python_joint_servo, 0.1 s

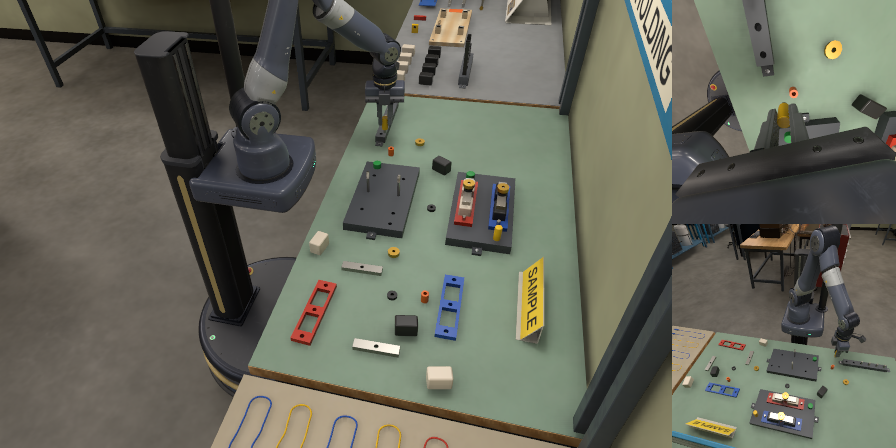R joints -40 30 102 0 47 120, 356 248 959, 0 1 -100, 99 17 1, 17. Torso joints 546. Base. Camera 631 -1111 1816, -23 70 -67, 96 26 -6
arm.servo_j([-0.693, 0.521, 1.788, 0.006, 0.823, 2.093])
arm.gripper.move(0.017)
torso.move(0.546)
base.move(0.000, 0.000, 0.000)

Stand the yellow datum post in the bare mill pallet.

arm.servo_j([-0.569, 0.464, 1.849, -0.001, 0.823, 1.973])
arm.gripper.move(0.009)
